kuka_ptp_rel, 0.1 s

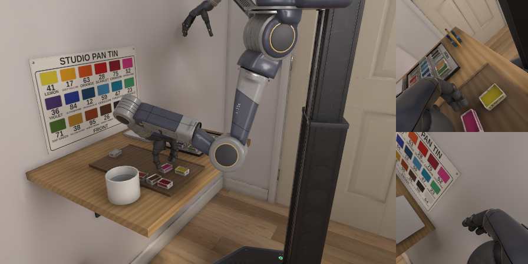R joints 92 88 -45 111 93 -98 18, 366 -383 409, 0 0 -100, 100 0 0, 96, tips 15 -12 123, 21 106 124, 4 106 125, -13 107 122, -28 104 102. L joints 28 23 -35 84 52 -113 -99, 380 129 40, -1 -2 -100, 47 88 -2, 44, tips 15 -17 124, 24 -76 126, 6 -77 125, -10 -40 66, -21 -39 60. Torso joints 673. Base. Camera 117 965 495, 17 -91 -37, -98 -18 0

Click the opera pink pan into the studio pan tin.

L: PTP_REL {A1 -0.02, A2 -0.15, A3 -0.07, A4 -0.52, A5 -0.25, A6 0.48, A7 -0.47}
L: GRIP(44.6)
